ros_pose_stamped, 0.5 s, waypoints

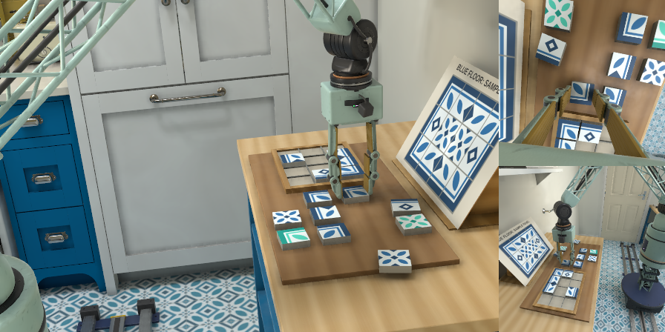R 755 466 47, 0 0 -100, -100 -3 0, 57. Camera 420 -867 667, 7 92 -38, 99 -11 -8
pose: {position: {x: 0.7545, y: 0.4663, z: 0.0472}, orientation: {x: -0.718, y: 0.696, z: 0.001, w: 0.002}}
gripper: {position: 0.0571}

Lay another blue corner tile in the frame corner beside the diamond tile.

pose: {position: {x: 0.7433, y: 0.4773, z: 0.1022}, orientation: {x: -0.775, y: 0.631, z: -0.001, w: 0.001}}
gripper: {position: 0.0535}
